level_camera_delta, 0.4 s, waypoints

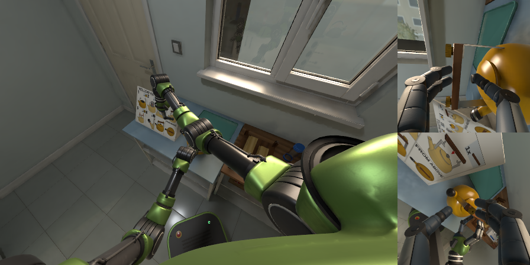R -146 599 592, 44 89 13, 76 -45 47, 41, tips 0 -30 146, 12 28 146, -12 28 146. L 12 695 503, 36 17 92, -6 99 -15, 36, tips 0 24 145, 12 -29 147, -12 -28 147. Base. Head -18 52. Camera 860, 0 80 61, 100 0 0

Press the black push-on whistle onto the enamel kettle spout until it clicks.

R500487500499500500499t500500500i500500500m500500500 L484484458500500500499t500502501i500503500m500502500 B500500500
